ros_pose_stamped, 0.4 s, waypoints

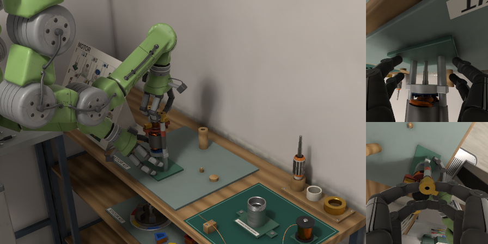R 431 -71 204, -6 14 -99, -90 -43 0, 18, tips 18 -16 130, 18 18 130, -18 5 130, -18 -6 130. L 429 -49 42, 66 -37 -66, 48 88 -1, 91, tips 18 54 146, 18 -53 147, -18 -54 147, -18 54 147. Base. Camera -329 -1300 927, 51 73 -46, 80 -59 -5
right_pose: {position: {x: 0.4311, y: -0.0715, z: 0.2042}, orientation: {x: -0.842, y: 0.533, z: 0.066, w: 0.044}}
right_gripper: {position: 0.0179}
right_thumb: {thumb_x: 0.0181, thumb_y: -0.0161, thumb_z: 0.1302}
right_index: {index_x: 0.0184, index_y: 0.0179, index_z: 0.1297}
right_middle: {middle_x: -0.0184, middle_y: 0.0049, middle_z: 0.1299}
right_ring: {ring_x: -0.0184, ring_y: -0.0057, ring_z: 0.1295}
left_pose: {position: {x: 0.4289, y: -0.0492, z: 0.0421}, orientation: {x: 0.226, y: 0.882, z: -0.106, w: 0.399}}
left_gripper: {position: 0.0910}
left_thumb: {thumb_x: 0.0183, thumb_y: 0.0538, thumb_z: 0.1465}
left_index: {index_x: 0.0184, index_y: -0.0531, index_z: 0.1466}
left_middle: {middle_x: -0.0184, middle_y: -0.0537, middle_z: 0.1466}
left_ring: {ring_x: -0.0184, ring_y: 0.0539, ring_z: 0.1468}
base: {forward: 0.0000, left: 0.0000, turn_left: 0.000}

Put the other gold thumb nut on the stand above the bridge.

right_pose: {position: {x: 0.4440, y: -0.0711, z: 0.2063}, orientation: {x: -0.649, y: 0.757, z: 0.050, w: 0.060}}
right_gripper: {position: 0.0024}
right_thumb: {thumb_x: 0.0181, thumb_y: -0.0020, thumb_z: 0.1222}
right_index: {index_x: 0.0184, index_y: -0.0021, index_z: 0.1197}
right_middle: {middle_x: -0.0184, middle_y: -0.0152, middle_z: 0.1159}
right_ring: {ring_x: -0.0184, ring_y: 0.0143, ring_z: 0.1165}
left_pose: {position: {x: 0.4273, y: -0.0466, z: 0.0274}, orientation: {x: 0.226, y: 0.886, z: -0.093, w: 0.394}}
left_gripper: {position: 0.0976}
left_thumb: {thumb_x: 0.0197, thumb_y: 0.0527, thumb_z: 0.1468}
left_index: {index_x: 0.0184, index_y: -0.0608, index_z: 0.1468}
left_middle: {middle_x: -0.0184, middle_y: -0.0543, middle_z: 0.1465}
left_ring: {ring_x: -0.0184, ring_y: 0.0542, ring_z: 0.1468}
base: {forward: -0.0001, left: 0.0001, turn_left: 0.000}
